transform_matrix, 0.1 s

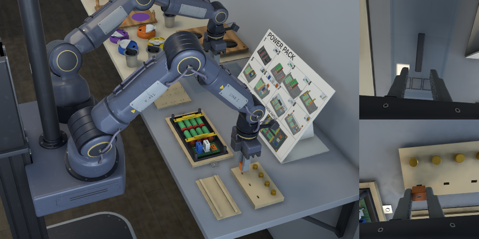R 516 -262 57, 0 0 -100, -1 -100 0, 23. L 656 271 83, 0 0 -100, -1 -100 0, 36. Base. Camera -120 -1261 1169, 30 72 -63, 93 -37 2
right matrix: 1.000 -0.013 -0.001 0.516 -0.013 -1.000 -0.001 -0.262 -0.001 0.001 -1.000 0.057; gripper: 0.023
left matrix: 1.000 -0.007 -0.005 0.656 -0.007 -1.000 0.001 0.271 -0.005 -0.001 -1.000 0.083; gripper: 0.036
base: 0.000 0.000 0.000

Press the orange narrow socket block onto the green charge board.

right matrix: 1.000 -0.013 -0.004 0.511 -0.013 -1.000 -0.001 -0.241 -0.004 0.002 -1.000 0.090; gripper: 0.000
left matrix: 1.000 -0.007 -0.004 0.656 -0.007 -1.000 0.001 0.271 -0.004 -0.001 -1.000 0.083
